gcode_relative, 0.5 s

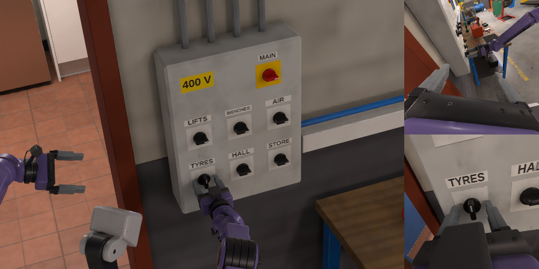R 716 123 1181, 71 70 0, 70 -71 0, 60. L 436 368 1358, 64 -70 -32, -75 -50 -42, 94. Camera -711 -709 2499, 71 41 -57, 45 -89 -8

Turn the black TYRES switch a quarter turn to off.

T1 G91 G1 X-62.0 Y-62.0 Z0.2 A0.0 B0.0 C0.0 S94.0
T2 G91 G1 X0.0 Y-0.1 Z0.0
